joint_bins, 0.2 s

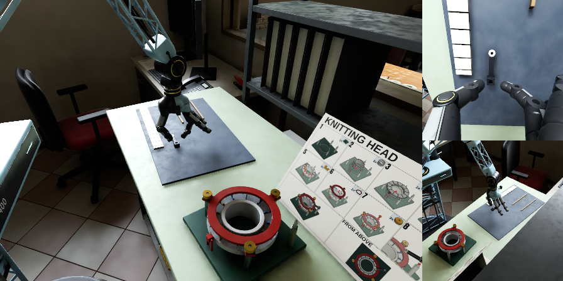R joints -38 42 -6 108 7 30 22, 587 349 62, 0 0 -100, 100 9 0, 32, tips 0 -29 176, 30 125 157, 0 27 178, -30 122 159. Torso joints 580. Base. Camera 476 -516 632, 23 79 -57, 96 -28 0

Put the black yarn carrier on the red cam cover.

129 132 129 130 128 122 126 54 128 128 128 128 128 128 128 128 128 128 128 128 128 128 128 128
